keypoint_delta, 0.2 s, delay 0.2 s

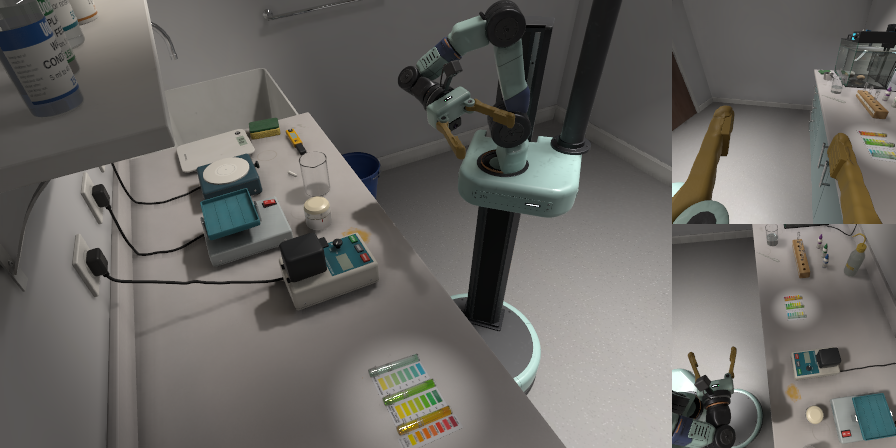R 231 451 757, 48 15 -87, -87 24 -44, 100. Camera 704, -7 64 76, 99 11 0

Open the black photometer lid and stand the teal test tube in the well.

R496490489447554457435520515
